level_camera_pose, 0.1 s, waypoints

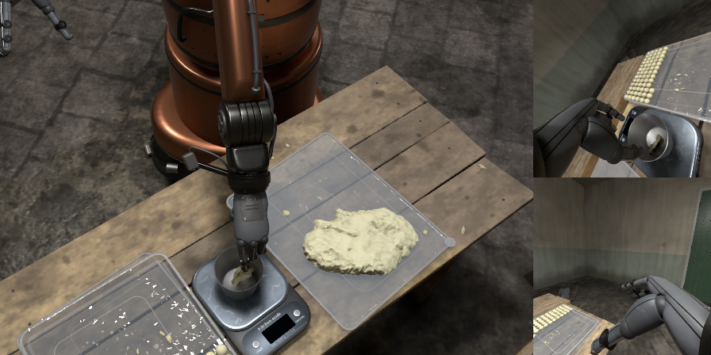R -336 629 680, 38 60 -71, -73 -28 -62, 81, tips 13 -10 103, 18 89 104, 3 90 105, -11 90 102. L -20 846 440, -8 100 -3, -20 2 98, 31, tips 13 -9 105, 13 -70 106, 5 -36 62, -8 -34 56. Camera 988, 2 82 57, 100 -2 0
R416657420538560429427472438081t500500500i500500500m500500500r500500500 L495711360492600497480502598031t500500500i500500500m500500500r500500500

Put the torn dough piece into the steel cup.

L497708363491600497479502598059t500519499i500482499
